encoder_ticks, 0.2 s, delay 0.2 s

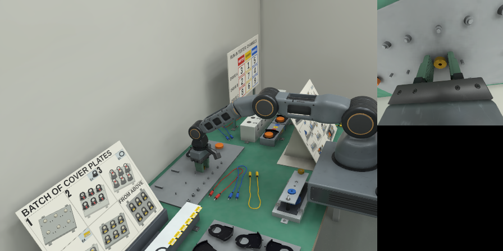R joints -4 80 44 0 57 9, 674 38 23, 0 0 -100, 9 100 0, 33. Torso joints 580. Base. Camera -15 1154 878, 49 -75 -44, -86 -50 -11
2008,2953,2547,2047,2692,2148,33,580,0,0,2048

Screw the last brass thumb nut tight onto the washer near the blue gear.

2008,2952,2549,2047,2692,2148,14,580,0,0,2048
